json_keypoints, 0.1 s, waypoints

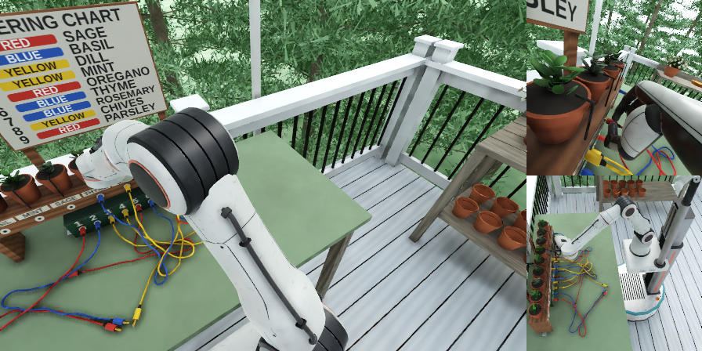R 695 24 129, 35 -18 -92, 5 -98 21, 0, tips 26 52 155, 26 79 156, 9 64 88, -14 62 79, -31 60 71. Base. Head -33 44. Camera 11 113 721, 61 -39 -69, -54 -84 0
{"arm": {"points": [653.7, 46.0, 239.8, 694.8, 34.2, 127.2, 695.7, 14.7, 131.4], "thumb": [26.3, 51.8, 154.5], "index": [26.1, 79.3, 156.4], "middle": [9.4, 64.4, 88.1], "ring": [-14.1, 61.9, 78.9], "little": [-31.2, 59.8, 71.4]}, "base": [0.0, 0.0, 0.000], "head": [-0.571, 0.766]}

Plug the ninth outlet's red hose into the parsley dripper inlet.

{"arm": {"points": [650.2, 47.1, 239.1, 693.1, 36.6, 127.0, 694.0, 14.5, 131.7], "thumb": [26.2, 48.7, 154.8], "index": [26.0, 80.9, 156.6], "middle": [9.4, 65.2, 86.5], "ring": [-14.2, 62.0, 78.7], "little": [-31.3, 59.8, 70.7]}, "base": [-0.2, -0.2, 0.000], "head": [-0.571, 0.776]}
